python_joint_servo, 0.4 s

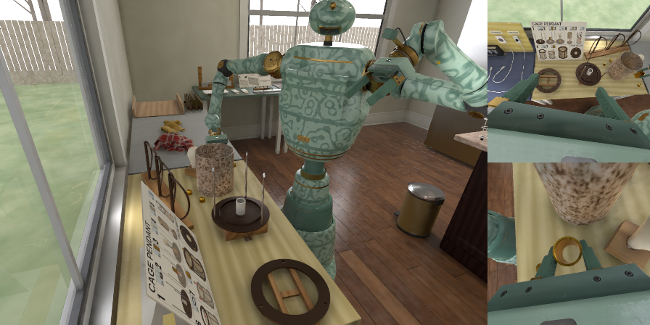R joints 32 86 -88 100 -30 22 -122, 279 -396 72, 31 53 -79, 87 -50 0, 43. L joints 59 79 -20 126 -108 91 -25, 416 292 531, 59 -44 -68, -67 -73 -10, 110. Torso joints 426. Base. Camera 1169 539 698, -68 -58 -45, -66 75 2
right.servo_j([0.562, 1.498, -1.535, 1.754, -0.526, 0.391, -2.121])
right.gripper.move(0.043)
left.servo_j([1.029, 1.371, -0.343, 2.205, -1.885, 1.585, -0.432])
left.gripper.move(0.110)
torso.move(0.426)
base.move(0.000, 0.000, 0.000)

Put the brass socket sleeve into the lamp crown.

right.servo_j([0.614, 1.772, -1.405, 2.040, -0.825, 0.475, -1.740])
right.gripper.move(0.033)
left.servo_j([1.026, 1.372, -0.342, 2.205, -1.883, 1.583, -0.433])
